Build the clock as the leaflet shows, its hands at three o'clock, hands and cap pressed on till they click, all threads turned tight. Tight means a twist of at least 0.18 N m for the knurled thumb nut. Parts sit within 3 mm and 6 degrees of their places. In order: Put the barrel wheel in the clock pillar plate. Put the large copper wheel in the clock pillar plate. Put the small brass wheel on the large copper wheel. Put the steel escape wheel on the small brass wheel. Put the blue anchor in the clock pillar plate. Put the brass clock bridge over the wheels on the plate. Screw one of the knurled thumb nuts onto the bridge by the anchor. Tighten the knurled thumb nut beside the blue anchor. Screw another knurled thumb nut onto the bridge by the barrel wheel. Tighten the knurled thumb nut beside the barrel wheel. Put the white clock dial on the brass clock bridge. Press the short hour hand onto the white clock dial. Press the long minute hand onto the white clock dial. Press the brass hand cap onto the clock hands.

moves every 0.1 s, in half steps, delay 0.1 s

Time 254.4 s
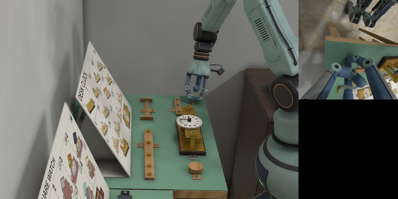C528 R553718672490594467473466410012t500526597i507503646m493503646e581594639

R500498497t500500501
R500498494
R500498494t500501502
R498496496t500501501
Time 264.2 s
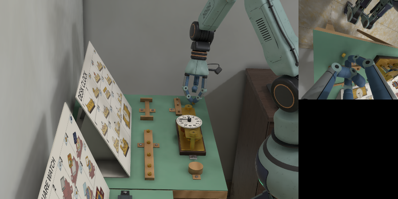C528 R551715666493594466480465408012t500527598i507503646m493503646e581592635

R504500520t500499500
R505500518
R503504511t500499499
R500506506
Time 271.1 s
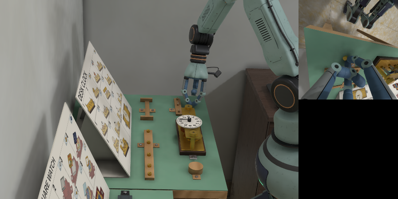C528 R550717663493594466480465408011t500527597i504502646m491504646e580592634

Rt500501501
Rt500501502
Rt500500502
R500500497t500500501
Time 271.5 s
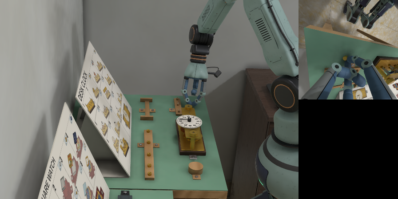C528 R550717663493594466480465408012t500528599i504502646m491504646e580592634

R498498496t500499500
R498498496t500499500
R500498497t500499500
R500498497t500500499
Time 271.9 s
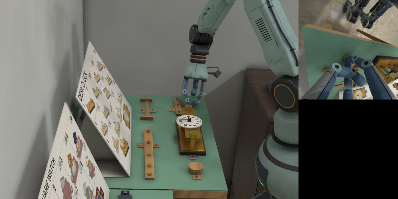C528 R550717662493594466480466408011t500527599i504502646m491504646e580592634

R500498497
R498498496
R498496496
R501496496
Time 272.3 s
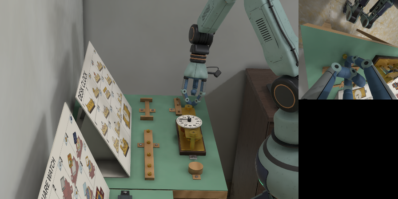C528 R549716662493594466480466408011t500527598i504502646m491504646e580591633

R501496496t500501501
R498494496
R498490496t500499499
R500488497t500499500
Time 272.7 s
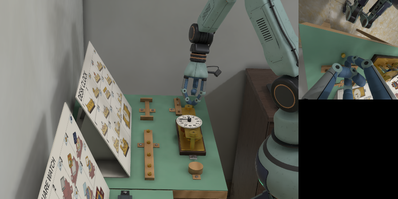C528 R549715661493594466480465408012t500528599i504502646m491504646e581590632

R500488497t500499500
R499492499t500500499
hold
hold
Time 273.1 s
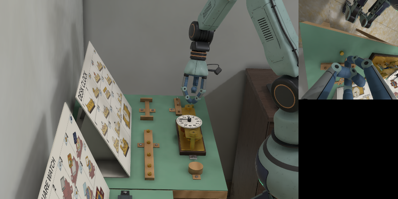C528 R549713660493594466480466408011t500527598i504502646m491504646e582589630

R500500500
Rt500500501
R500498500503506497500t500478528i507504490m498502488
R499494501505520494500t500457533i513508489m492506487
R499492504508530494500t500459527
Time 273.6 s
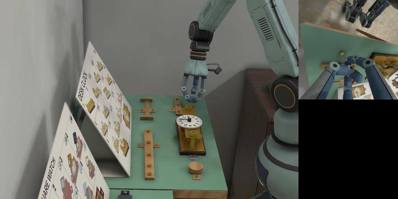C528 R549713660493594468476467409006t500516614i506503641m492504640e582589630

R499492504509532492500t500475511i508505495m494505496
R500492503509532492500t500491504
R499492501509532492500
R499492504509532492500i500500499
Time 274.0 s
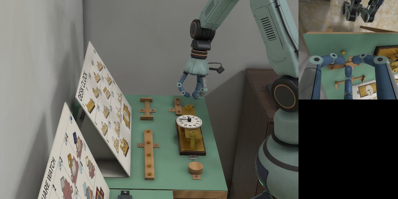C528 R549711662491597477453475415020t500482632i516509633m485509633e584587626

R499492504508532491500
R497492503508532491500
R497492503509530492500
R499492504509532492500
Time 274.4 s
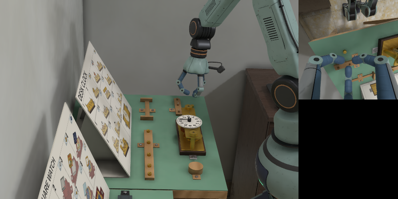C528 R549709662493599485433484428020t500482633i516509632m485510633e586585622

R499492504509532492500
R497492503509532492500
R497492503509534492500
R500494503508534491500
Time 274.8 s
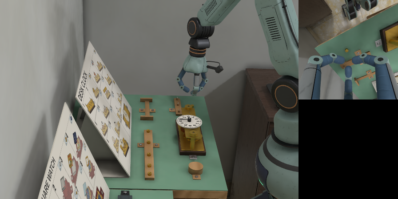C528 R548707664495600494416493446020t500482633i516509632m485510633e587583618

R500494503508532491500
R497494503508524494500
hold
hold
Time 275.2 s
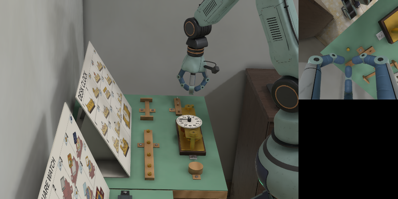C528 R548706664500600500407500464020t500482633i516509632m485510633e588583616

hold
R501498501500504500500
R500498500500510500500
R501514499500510500500
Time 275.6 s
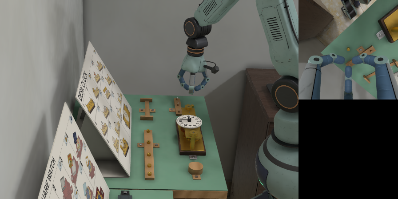C528 R548706664500600500406500466020t500482633i516509632m485510633e588583616

R501532499499508499500
R500534500499508499500
R500526500
R501514499
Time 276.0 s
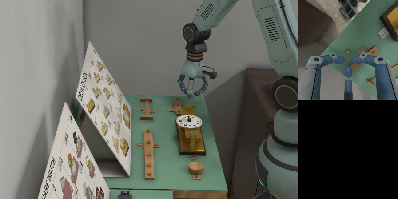C528 R548712664500600500404500472020t500482633i516509632m485510633e585584619

hold
hold
hold
R505512497
R509524492
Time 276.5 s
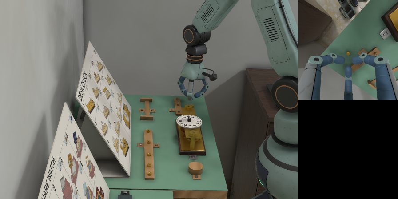C528 R548713664500600500404500472020t500482633i516509632m485510633e584585619

R505532494
R503532497
R500526500
R500516500
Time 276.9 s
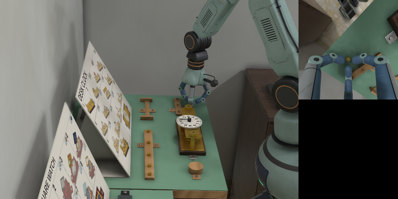C528 R550719663500600500404500472020t500482633i516509632m485510633e581587622

R500508500
hold
R500500500
hold
Rt500505500i496497500m505497500
hold
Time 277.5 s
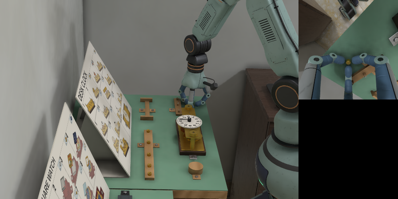C528 R550721663500600500404500472020t500482633i516509632m485510633e580588623

Rt500505500i496497500m505497500
Rt500505500i496498500m505497499
Rt500505500i496498500m505497499
Rt500502500i495498500m505497500
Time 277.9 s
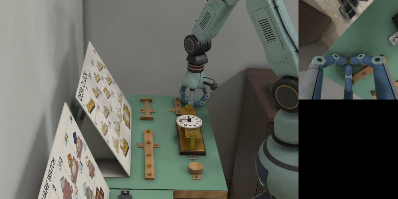C528 R550721663500600500404500472009t500488633i511506633m490506633e580588623

Rt500502498i496498497m503497497
Rt500505495i492496493m507495493
R500500500t500508493i489494490m511494489
R500490500t500508494m511494491
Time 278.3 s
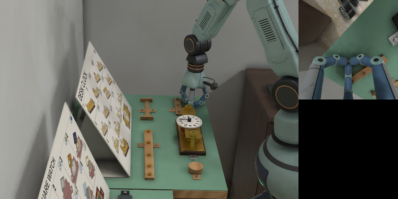C528 R550721663500600500404500472006t500489633i510506633m491505633e580588623

R500478500i489494492m510494492
R500462500t500507495
R500448500t500505496i492496494m507495494
R500430497500502500500
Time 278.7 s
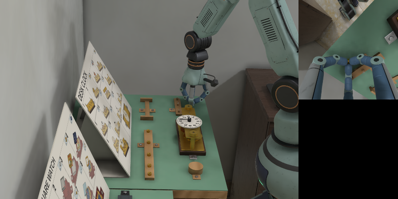C528 R550717663500600500404500472006t500489632i511506633m492506633e583586620

R501420493
R499424475500500500500
R493438454t500506496i491495493m508495493
R489460431t500507495i490495492m509494492
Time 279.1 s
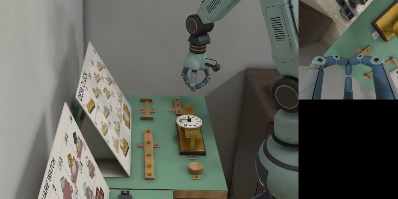C528 R550701661500600500404500472006t500489632i511505633m491505633e592580611

R487482416i489495492m510494492
R486494404
R484496397
R484496392
